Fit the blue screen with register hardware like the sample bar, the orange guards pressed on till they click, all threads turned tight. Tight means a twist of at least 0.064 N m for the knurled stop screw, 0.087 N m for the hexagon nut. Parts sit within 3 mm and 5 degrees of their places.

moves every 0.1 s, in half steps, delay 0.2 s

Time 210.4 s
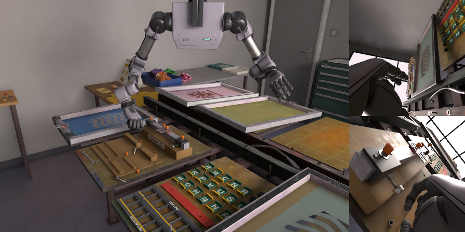C520 R445650597491599486574497433006t516531608i522562609m505543574r489540566l473537559e439582695 L627589555548574453545526586096t515512623i526395624m505394625r484394622l460398603e641577673

R500524500m500500502l500500502
R502536500t499498501
R502538500
R500534500498500502500
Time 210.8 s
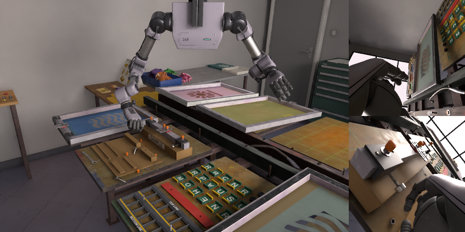C520 R444652597491599486574497433006t516531608i522562610m505543574r489540566l473538559e440583694 L627589555548574453545526586096t515512623i526395624m505394625r484394622l460398603e641577673

R500526500
R500518500
R500508500
hold
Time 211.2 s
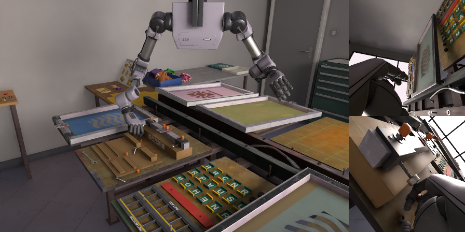C520 R445659597490598485574497433007t515530608i522562610m505543574r489540566l473538560e444585693 L627589555548574453545526586096t515512623i526395624m505394625r484394622l460398603e640577673

hold
R500502502
R500502504
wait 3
Rt501505500i500497500
Rt500506500i499495500
hold
